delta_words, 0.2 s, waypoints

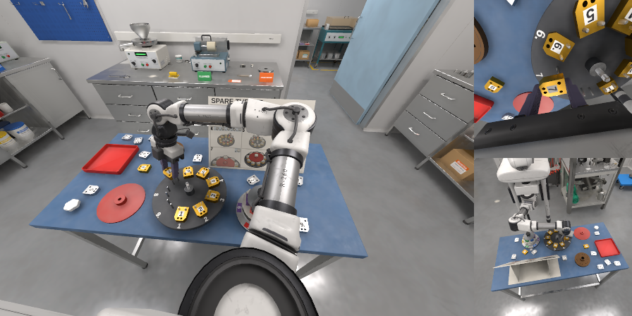R -247 458 374, -14 97 -20, 82 0 -57, 46. Base. Head 8 46. Camera 553, 0 72 69, 100 0 0

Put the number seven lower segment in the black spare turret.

R right 1 down 4 near 1 close 10 B500500500
